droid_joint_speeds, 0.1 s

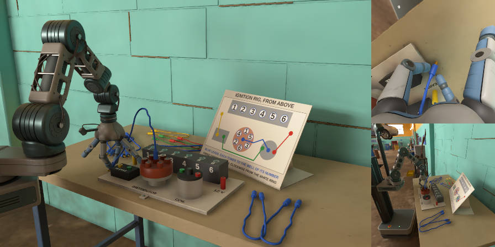R joints 45 -75 23 120 0 37 0, 468 48 30, 0 0 -100, 87 49 0, 25, tips 0 -22 157, 124 0 138, 0 22 158, -124 0 138. Torso joints 571. Base. Camera -135 -1112 529, 62 74 -27, 76 -65 -2

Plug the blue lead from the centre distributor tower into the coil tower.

[0.00, 0.00, 0.07, 0.02, 0.00, -0.10, 0.00, 0.84, 0.000, 0.000, 0.000, 0.000, 0.000, 0.000, 0.000, 0.000, 0.000, 0.000, 0.000, 0.000, 0.000, 0.000, 0.000, 0.00]
